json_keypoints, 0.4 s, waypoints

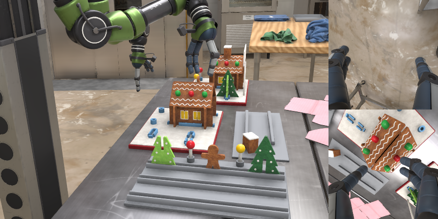R 491 52 1050, -1 -16 -99, -70 71 -11, 64, tips 0 -40 145, 12 41 147, -12 41 147. L 134 597 859, 6 38 -92, -14 -91 -39, 126, tips 0 75 145, 12 -74 147, -12 -74 147. Base. Camera 653 -1046 1334, -24 91 -35, 97 24 -3
{"right": {"points": [492.6, 71.4, 1168.9, 520.6, 22.3, 1055.0, 461.9, 81.4, 1045.9], "thumb": [0.0, -40.2, 145.4], "index": [11.5, 40.8, 146.7], "middle": [-11.5, 40.7, 146.7]}, "left": {"points": [127.1, 551.0, 969.4, 123.8, 530.4, 830.5, 144.3, 663.5, 887.1], "thumb": [0.0, 75.2, 145.4], "index": [11.5, -74.1, 146.5], "middle": [-11.5, -74.1, 146.5]}, "base": [0.0, 0.0, 0.000]}

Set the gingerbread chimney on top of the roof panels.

{"right": {"points": [491.3, -0.5, 1163.2, 518.6, -0.8, 1041.6, 495.9, 60.8, 1054.8], "thumb": [0.0, -31.4, 145.4], "index": [11.5, 33.2, 146.7], "middle": [-11.5, 31.4, 146.7]}, "left": {"points": [127.3, 550.9, 969.5, 123.8, 530.5, 830.6, 144.3, 663.5, 887.3]}, "base": [0.1, 0.1, 0.000]}
